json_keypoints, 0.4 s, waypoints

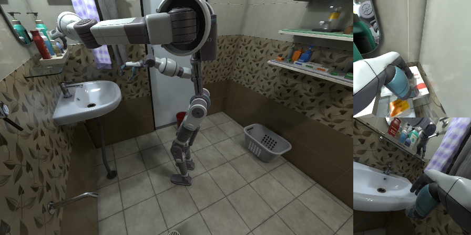R 578 -155 969, 49 23 -84, 84 13 52, 55, tips 21 20 153, 30 96 154, 6 96 155. L 1047 -57 1192, 39 -39 -84, -74 -68 -3, 23, tips 22 -28 154, 22 -88 155, 9 -54 93. Base. Camera -145 913 1417, 20 -78 -59, -97 -25 1
{"right": {"points": [519.4, -182.4, 1070.5, 546.4, -159.6, 949.9, 609.3, -150.1, 988.9], "thumb": [20.9, 20.5, 153.4], "index": [30.1, 95.6, 154.3], "middle": [5.6, 95.5, 154.5]}, "left": {"points": [1000.5, -10.5, 1292.9, 1031.4, -71.2, 1191.8, 1062.9, -42.2, 1193.1], "thumb": [21.9, -28.0, 153.5], "index": [22.4, -88.0, 155.0], "middle": [8.6, -54.5, 93.2]}, "base": [0.0, 0.0, 0.000]}

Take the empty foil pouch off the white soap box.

{"right": {"points": [519.6, -182.4, 1070.3, 546.3, -159.7, 949.6, 609.7, -150.1, 988.8], "thumb": [21.0, 20.3, 153.4], "index": [29.6, 95.4, 154.2]}, "left": {"points": [1003.7, -7.9, 1291.7, 1038.8, -64.7, 1190.8, 1061.9, -43.4, 1191.7], "thumb": [21.2, -35.5, 153.6], "index": [23.5, -78.9, 155.0], "middle": [8.6, -54.7, 92.7]}}
